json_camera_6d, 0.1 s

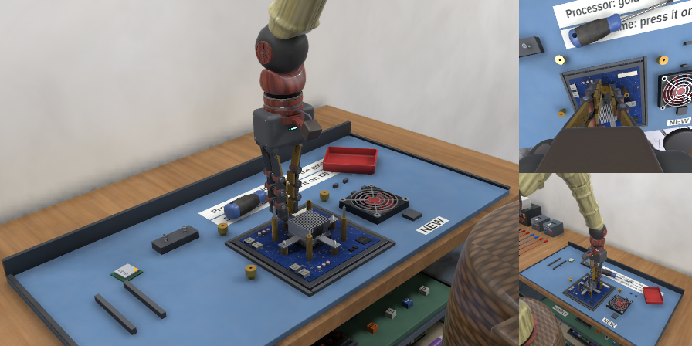R 46 54 1093, 4 90 44, 84 -27 47, 16. Camera 596, -4 -90 -43
{"arm": {"position": [0.046, 0.054, 1.093], "rotation": [-0.542, -0.347, 0.766, 0.839, -0.267, 0.473], "gripper": 0.016}}

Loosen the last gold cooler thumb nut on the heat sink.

{"arm": {"position": [0.045, 0.054, 1.094], "rotation": [-0.877, -0.180, 0.446, 0.480, -0.398, 0.782], "gripper": 0.008}}
